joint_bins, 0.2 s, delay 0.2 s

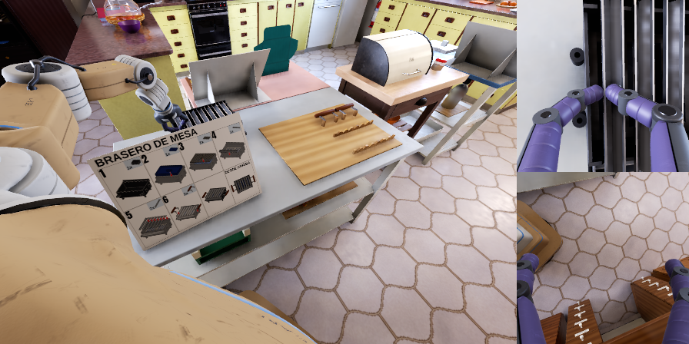R joints 37 127 15 138 -69 47 -162, 247 -375 434, 42 11 -90, 64 -74 21, 126, tips 0 -74 146, 0 74 147. L joints 82 69 -94 59 -55 -12 -125, 445 688 124, 34 32 -89, 88 -43 18, 1, tips 0 11 144, 0 -7 145. Torso joints 545. Base. Head 34 49. Camera 81 45 612, 54 37 -75, 56 -83 0

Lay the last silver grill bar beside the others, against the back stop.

128 128 128 128 128 128 128 255 128 128 128 128 128 128 141 131 133 131 107 122 134 41 128 136 129 128 119 128 128 128 128 128 128 128
